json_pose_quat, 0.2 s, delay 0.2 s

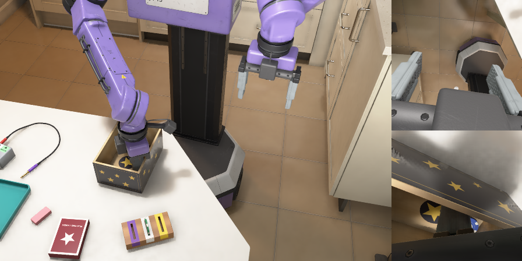R 584 55 20, 1 0 -100, 79 62 1, 0. L 482 334 253, 0 0 -100, 0 -100 0, 94. Camera 1180 387 828, -67 -20 -71, -30 95 2
{"right": {"position": [0.584, 0.055, 0.020], "rotation": [0.002, 0.438, 0.899, 0.003], "gripper": 0.000}, "left": {"position": [0.482, 0.334, 0.253], "rotation": [0.000, 1.000, 0.000, 0.001], "gripper": 0.094}}

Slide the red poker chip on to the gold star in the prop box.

{"right": {"position": [0.571, 0.018, 0.015], "rotation": [0.001, 0.438, 0.899, 0.001]}, "left": {"position": [0.483, 0.333, 0.252], "rotation": [0.000, 1.000, 0.000, 0.000]}}
